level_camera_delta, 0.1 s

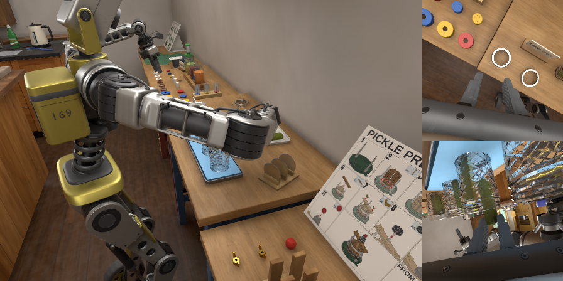R -10 425 825, -82 36 44, -47 0 -88, 17. L -272 352 1314, 24 96 15, 55 0 -84, 36. Base. Camera 1413, -2 50 87, 100 3 0

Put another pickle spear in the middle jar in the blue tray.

R500509500500500500498 L500500500 B500500500
